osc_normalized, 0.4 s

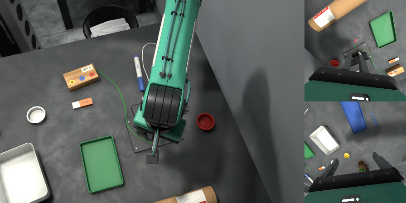R 501 8 1079, 0 0 -100, 0 -100 0, 110. L 491 575 973, -4 0 -100, -42 -91 1, 22. Camera 772 516 1765, -43 6 -90, 6 100 4

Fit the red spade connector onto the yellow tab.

[0.000, 0.000, 0.000, 0.000, 0.000, 0.000, -1.00, 0.031, 0.009, -0.441, 0.005, 0.000, -0.073, 0.65]
